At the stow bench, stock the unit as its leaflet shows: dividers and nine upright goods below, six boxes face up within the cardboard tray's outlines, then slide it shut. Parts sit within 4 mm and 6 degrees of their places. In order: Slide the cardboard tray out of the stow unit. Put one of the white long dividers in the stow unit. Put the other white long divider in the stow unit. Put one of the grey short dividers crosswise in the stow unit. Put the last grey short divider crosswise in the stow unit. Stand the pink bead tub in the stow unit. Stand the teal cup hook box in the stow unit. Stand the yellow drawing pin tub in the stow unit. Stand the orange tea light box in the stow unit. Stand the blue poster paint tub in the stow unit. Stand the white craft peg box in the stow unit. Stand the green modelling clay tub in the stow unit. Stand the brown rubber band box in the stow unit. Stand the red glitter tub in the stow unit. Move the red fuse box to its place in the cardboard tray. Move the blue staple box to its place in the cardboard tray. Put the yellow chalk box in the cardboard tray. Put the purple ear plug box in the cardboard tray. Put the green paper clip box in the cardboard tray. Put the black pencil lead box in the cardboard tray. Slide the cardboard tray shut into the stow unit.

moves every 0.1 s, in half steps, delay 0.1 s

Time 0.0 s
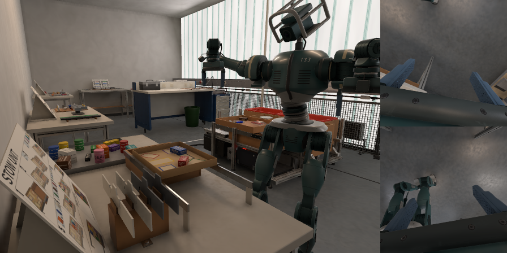C512 R529513578500600499424500565110e538471651 L640535444501600500577500436110e712495455

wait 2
R497502499499500498500
R496504498496502498500
R492506496495504496500e495520503
R489508495494506494500e491528501
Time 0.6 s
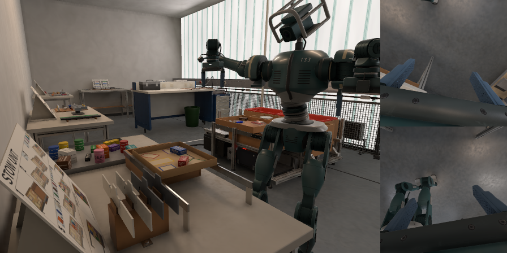C512 R528513578501600498424502565110e538472652 L640535444501600500577500436110e712495455

R487510492493506493500e488534501
R485512488490506492500e489534498
R484516484490506492500e484542494
R484518480492506491500e481542489
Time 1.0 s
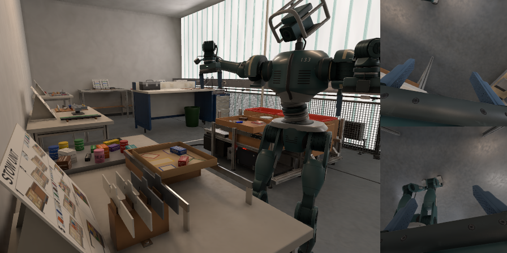C512 R526516576506599491427510568110e536478652 L640535444501600500577500436110e712495455

R482520474490504490500e476544482
R483520468492502488500e473544477
R484518462494500492500e471540469
R486520458496498493500e470534462
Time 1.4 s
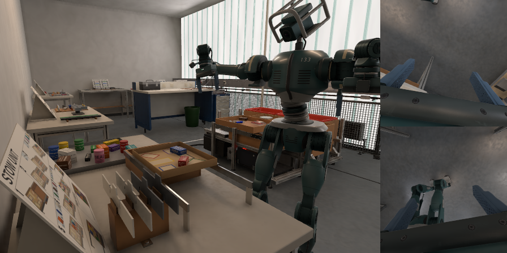C512 R522519570513598485430520569110e531487649 L640535444501600500577500436110e712495455

R486518454497496495500
R486514451501496497500
R488512450503494501500
R488508450505494504500e468512442
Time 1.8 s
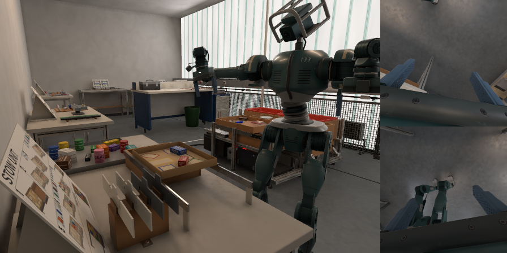C512 R519523560517597485429523567110e524496639 L640535444501600500577500436110e712495455

R489504455506494506500
R486496458508496509500e477468455
R486498461508496509500
R483494468508496512500e491432472 Le502498499
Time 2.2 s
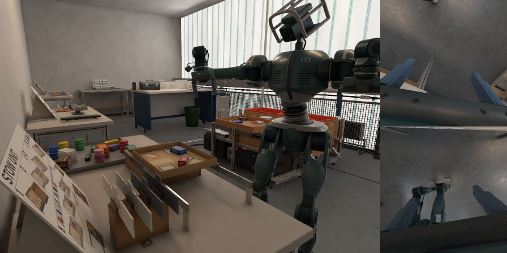C512 R517523551513599491426516565110e518497627 L640535444501600500577500436110e712495455

R484494472508496512500e494432477
R480488477507498514500e496438476
R483490482509500513500e495462472
R487492487507500510500e496478476
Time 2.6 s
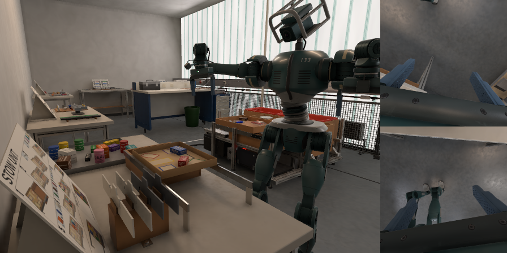C512 R513522545505600497423506564110e516486621 L640535444501600500577500436110e712496455

R490492492504500507500e498484487
R492494496503500505500e499490491
Re499494496
hold
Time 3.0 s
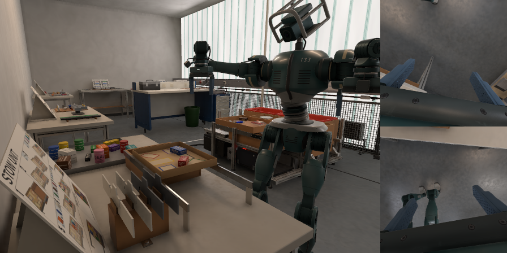C512 R511520544500600500423500564110e516482617 L640535444501600500577500436110e712496455

hold
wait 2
R500498500e500504500 L500498500e500502500
Re501508497 Le497508499
Re501514497 Le496514498
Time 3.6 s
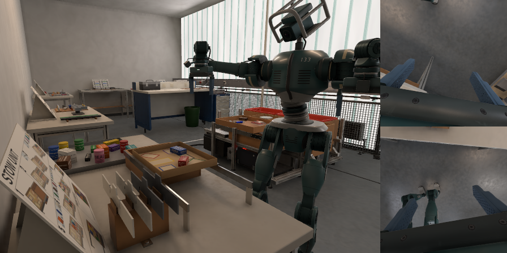C512 R511520544500600500423500564110e516482617 L640535444501600500577500436110e712496455

Re499518496 Le496520498
Re501518494 Le493522497
Re501524494 Le492528496
Re502528492 Le491530497
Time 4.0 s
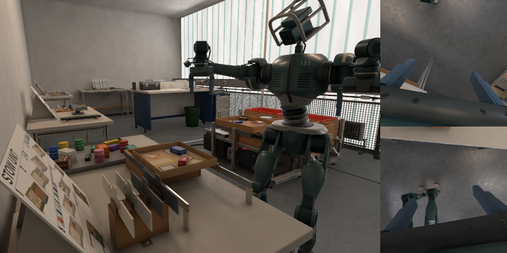C512 R511520544500600500423500564110e516485616 L640535444501600500577500436110e711499455

Re500528490 Le489530495
Re500526490 Le489530495
Re500526490 Le489528495
R499500498e502526489 L501500502e489528495
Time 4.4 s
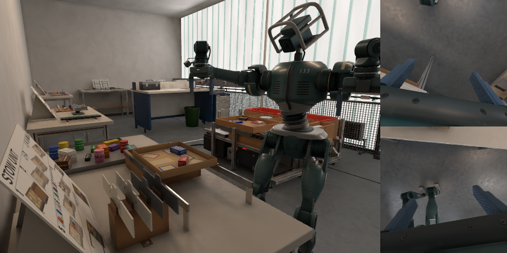C512 R511520544500600500423500564110e516491614 L639535444501600500577500436110e709506454

Re501526487 Le488530496
Re502524489 Le491524497
Re503522491 Le493514500
Re503518493 Le496506501
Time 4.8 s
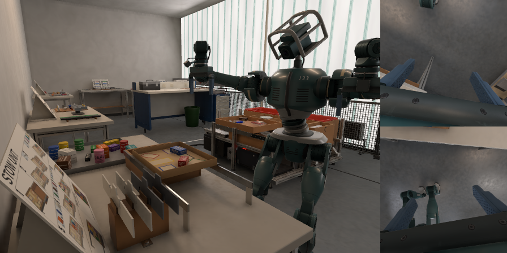C512 R511520544500600500423500564110e516497612 L640535444500600500577500436110e707511453

R500502500e502510496 Le498502501
Re503502498 L500502500e501500502
hold
hold
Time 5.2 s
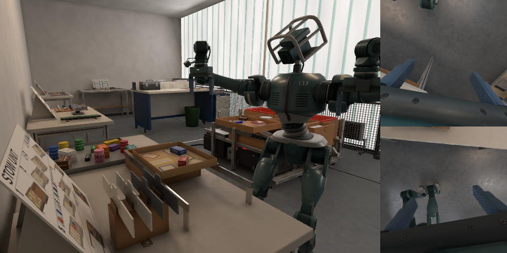C512 R511520544500600500423500564110e517499611 L640535444501600500577500436110e706512453

hold
hold
hold
B504498499
B511495497
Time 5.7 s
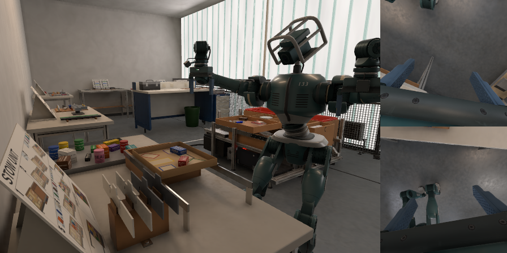C512 R511520544500600500423500564110e517499611 L640535444501600500577500436110e706512453

B520490495
B528486493
B535483491
B541480489
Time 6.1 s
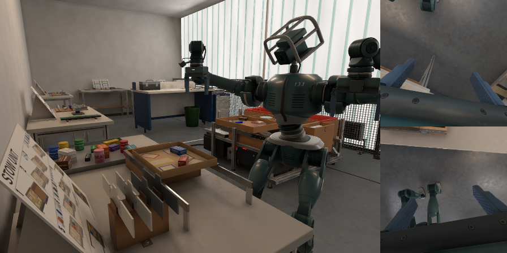C512 R504520542500600500424500565110e510499609 L631535441500600500576500435110e697512449

B547477488
B552474487
B557472486
B561470484
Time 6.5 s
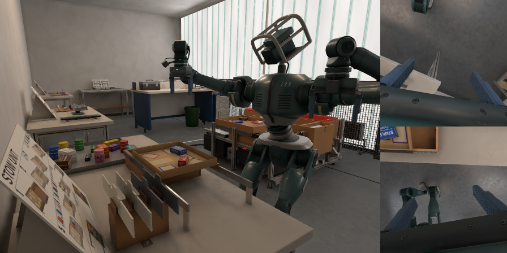C512 R484520539500600500426500568110e492499605 L607535433500600500574500433110e674512439

B563469483
B565468483
B566467483
B566467483
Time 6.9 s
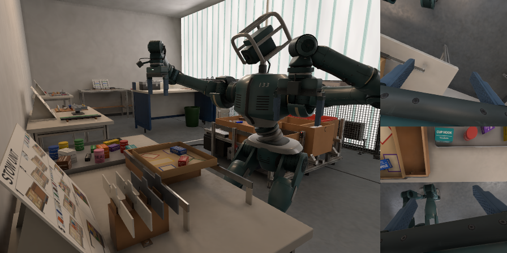C512 R455520535500600500430500571110e467499601 L573535423501600500571500429110e641512426

B565467483
B563469484
B560470485
B556472486
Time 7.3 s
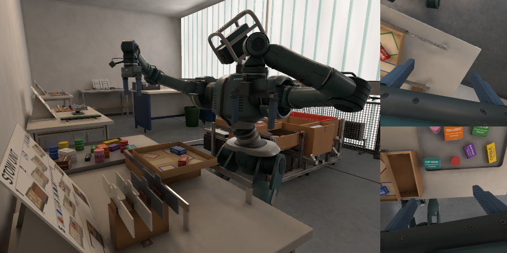C512 R426520532500600500433500574110e441499597 L538535415501600500567500426110e606512414

B551474487
B546477488
B540481489
B534484491
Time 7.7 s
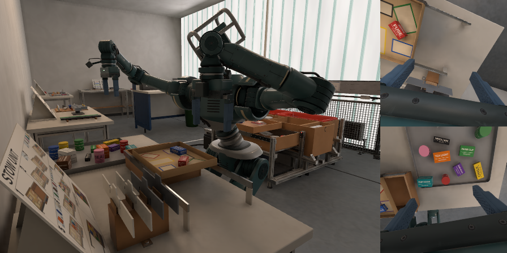C512 R402520531501600500436500577110e419499596 L510535409501600500564500424110e577512406

B527487493
B519491495
B510495497
hold
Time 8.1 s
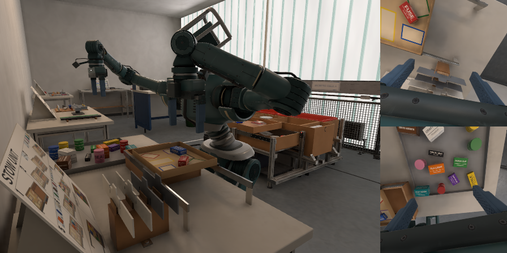C512 R389521531501600500438500578110e408499595 L494535407501600500563499422110e561512402

hold
hold
hold
hold
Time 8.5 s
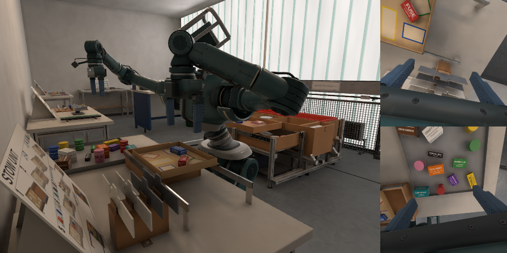C512 R388520531500600500438500578110e407499595 L493535407501600500563500422110e561512402

R498528511500516500500e507504522 L490506524500500500492e496490501
R495562525500536500500e512516540 L478514553500502500476e489476502
R492598542500554500500e515538558 L463522585500504500500e475466502
R489612548498564501500 L455528605500504500473e454470500
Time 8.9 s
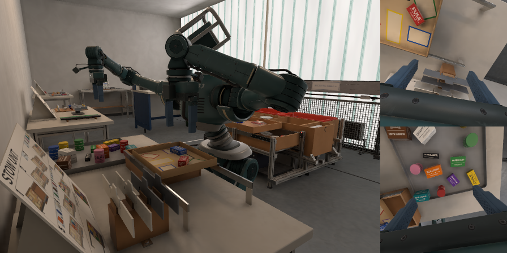C512 R387529534500600500452500588110e409500599 L490537414501600500562500422092e559510402

R492600542500558500500 L450530616500504500500
R494572531500542500500 L450532619501506502475
R497536514500522500500 L451532617501506502500
R499512506 L453532619503504501477e402484513
